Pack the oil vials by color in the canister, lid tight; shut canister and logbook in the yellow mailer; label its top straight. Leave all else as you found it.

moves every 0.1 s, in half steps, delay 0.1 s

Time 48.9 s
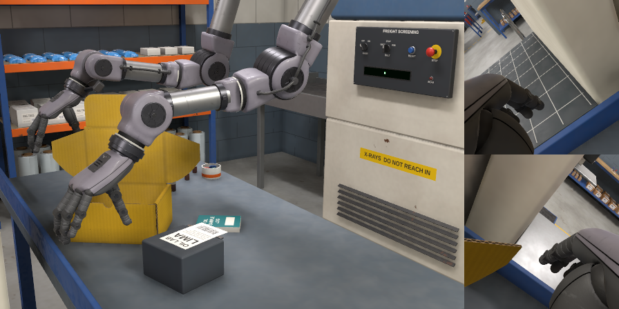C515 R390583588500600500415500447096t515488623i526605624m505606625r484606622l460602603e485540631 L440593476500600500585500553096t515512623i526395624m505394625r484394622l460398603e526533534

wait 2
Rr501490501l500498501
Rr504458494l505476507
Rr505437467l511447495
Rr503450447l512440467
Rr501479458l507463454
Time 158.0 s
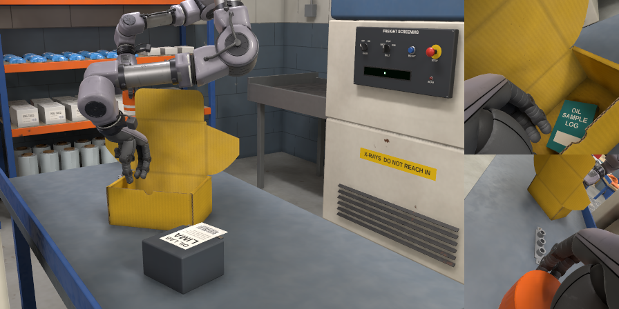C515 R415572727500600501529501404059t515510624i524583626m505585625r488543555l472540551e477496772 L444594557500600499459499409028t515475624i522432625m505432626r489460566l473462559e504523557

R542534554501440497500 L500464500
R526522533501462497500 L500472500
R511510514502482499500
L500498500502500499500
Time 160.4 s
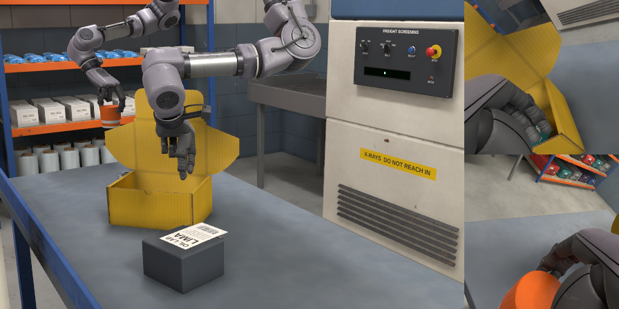C515 R396580701500600501590500457059t513510624i524583626m505585625r488543555l472540551e437503745 L478586537500600500493500400028t515475624i522432625m505432626r489460566l473462559e538520554

Rt505540491i499482498 B504516576
B504516579
B504516580
B504516582
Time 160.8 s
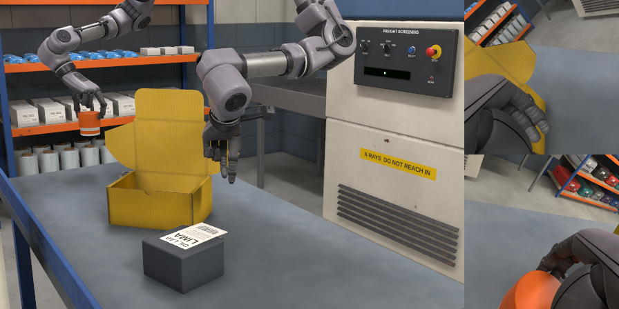C515 R386580672500600501598500479059t514510624i524583626m505585625r488543555l472540551e416503724 L503586530500600500516500401028t515475624i522432625m505432626r489460566l473462559e558520561

B504517586
B505517586
B505517585
B505517585
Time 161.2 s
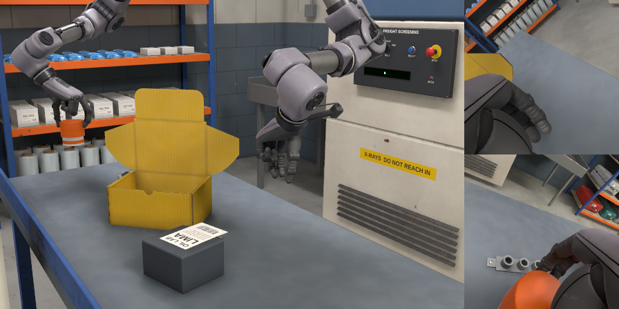C515 R383580638500600501600500504059t514510624i524583626m505585625r488543555l472540551e399503696 L532586530500600500540500409028t515475624i522432625m505432626r489460566l473462559e578520574

B504517585
B504516583
B504516581
B504516579
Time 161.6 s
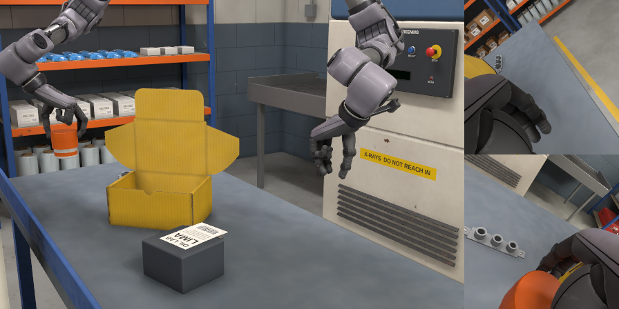C515 R389580604499600501596500529059t514510624i524583626m505585625r488543555l472540551e390503664 L560586538500600500562500422028t515475624i522432625m505432626r489460566l473462559e593520591

B504515576
B504514573
B504513569
B504513567
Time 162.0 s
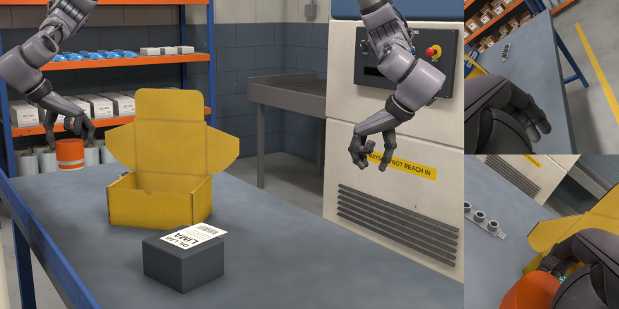C515 R401580575499600500586500550059t514510624i524583626m505585625r488543555l472540551e388503634 L583586550500600500579500438028t515475624i522432625m505432626r489460566l473462559e603520610

B504513561
B504512557
B503510551
B502509547
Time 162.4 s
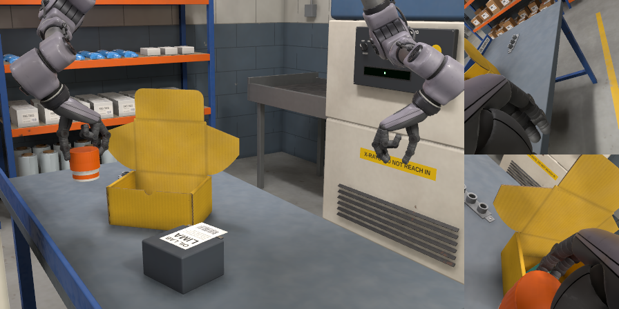C515 R416580554499600500575500566059t514510624i524583626m505585625r488543555l472540551e392503609 L600586564500600500589500454028t515475624i522432625m505432626r489460566l473462559e608520626

B502508542
B502507536
B502506529
B502504522
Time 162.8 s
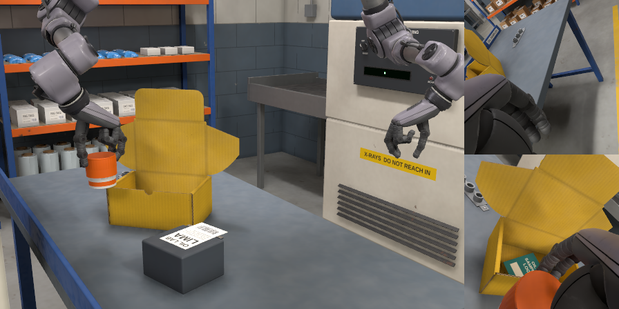C515 R428580542499600500566500575059t514510624i524583626m505585625r488543555l472540551e397503593 L609586576500600500594500466028t515475624i522432625m505432626r489460566l473462559e609520638

B501503516
B501502511
hold
hold
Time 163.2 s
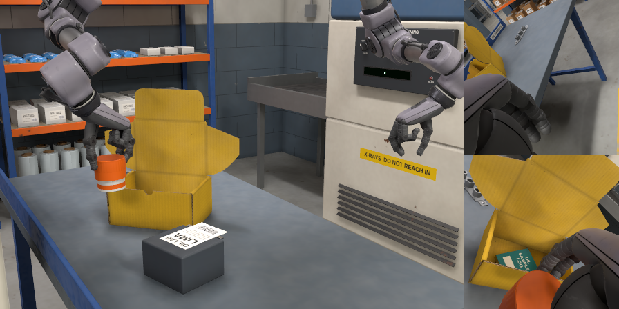C515 R434580537499600500562500578059t514510624i524583626m505585625r488543555l472540551e400503587 L612586581500600500596500471028t515475624i522432625m505432626r489460566l473462559e609520643

hold
R500500500
hold
hold
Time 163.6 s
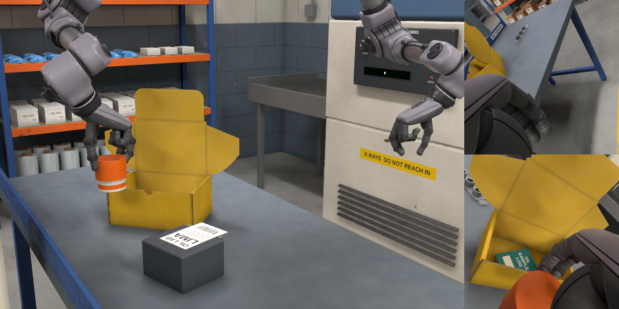C515 R434580537499600500562500578059t514510624i524583626m505585625r488543555l472540551e400503587 L612586581500600500596500471028t515475624i522432625m505432626r489460566l473462559e609520643

hold
R514500522500506500500
R529502545500512500500
R540502567500516500500
R548502574500518500500
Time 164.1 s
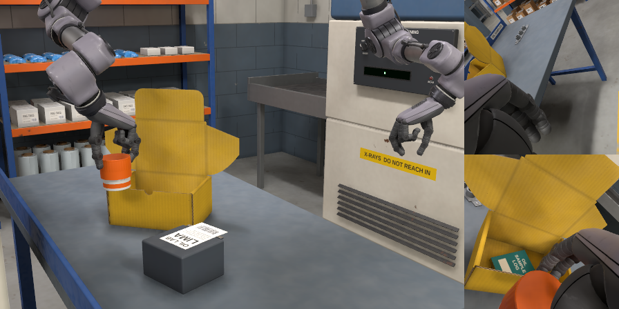C515 R437580542499600500565501576059t514510624i524583626m505585625r488543555l472540551e399501590 L612586580500600500596500471028t515475624i522432625m505432626r489460566l473462559e609520643

R550502577500518500500
R550502577501520497500
R548502574501520497500
R545502571500518500500
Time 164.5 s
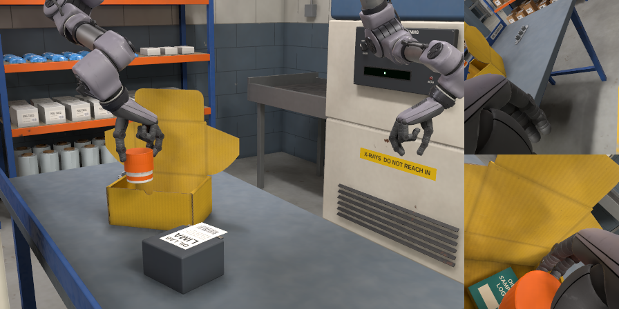C515 R447581558499600500575501566059t514510624i524583626m505585625r488543555l472540551e399499604 L612586581500600500596500471028t515475624i522432625m505432626r489460566l473462559e609520643

R541502560500514500500
R528502544502510499500
R513500520502506499500
hold
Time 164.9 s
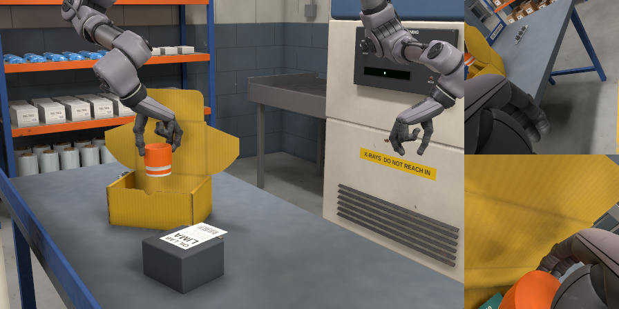C515 R455581571499600500582500557059t514510624i524583626m505585625r488543555l472540551e405500619 L612586581500600500596500471028t515475624i522432625m505432626r489460566l473462559e609520643

hold
R500500500
hold
hold
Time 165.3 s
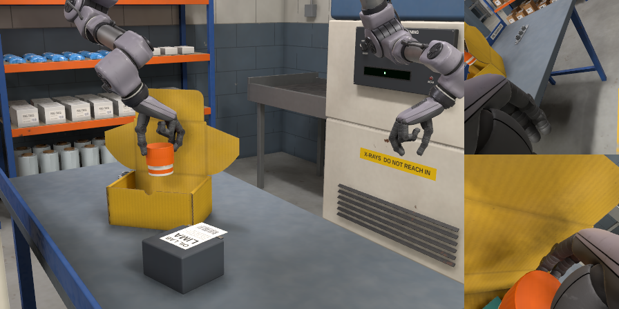C515 R456581571499600501583500556059t514510624i524583626m505585625r488543555l472540551e406500620 L612586581500600500596500471028t515475624i522432625m505432626r489460566l473462559e609520643

hold
R496518500
R492538503
R496556500498500501500
R497568499
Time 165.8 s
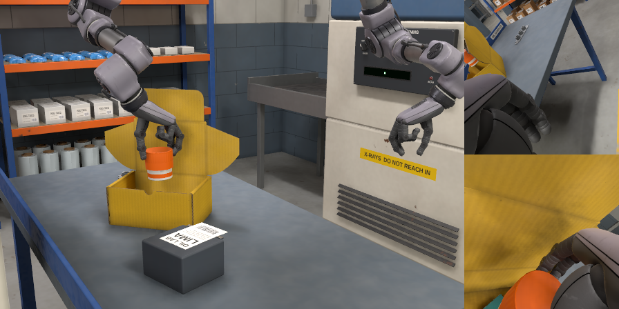C515 R455586572500600501583500556059t514510624i524583626m505585625r488543555l472540551e408502620 L612586581500600500596500471028t515475624i522432625m505432626r489460566l473462559e609520643

R502572499
R500566500
R500554500500500500500
R500540500
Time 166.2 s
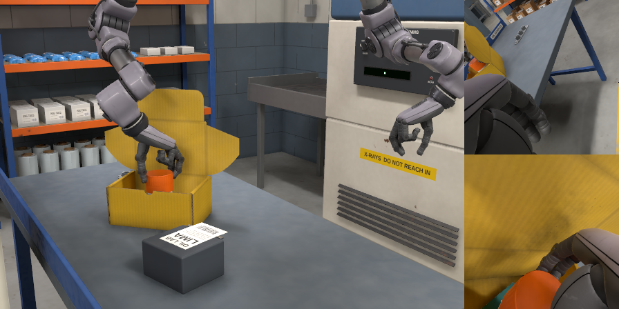C515 R455601572499600500583500556059t514510624i524583626m505585625r488543555l472540551e420512621 L612586581500600500596500471028t515475624i522432625m505432626r489460566l473462559e609520643

R500526500
R500516500
hold
hold
